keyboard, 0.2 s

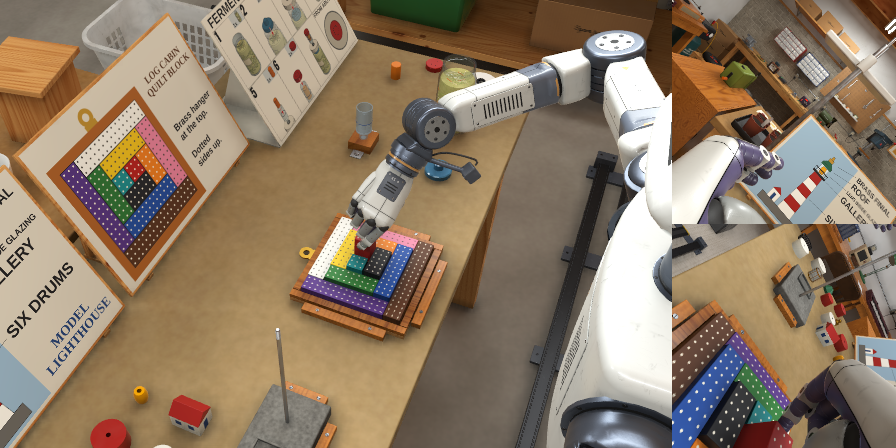R 49 957 851, -36 93 12, -39 -3 -92, 14, tips 15 25 124, 15 64 125, 6 45 63, -10 42 56, -22 42 51. L -179 786 236, -30 6 95, 95 3 30, 96, tips 15 12 123, 21 -106 124, 4 -106 125, -13 -107 122, -28 -104 102. Base. Camera 1043, 0 74 68, 100 0 0

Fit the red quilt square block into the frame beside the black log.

R> f8 x14
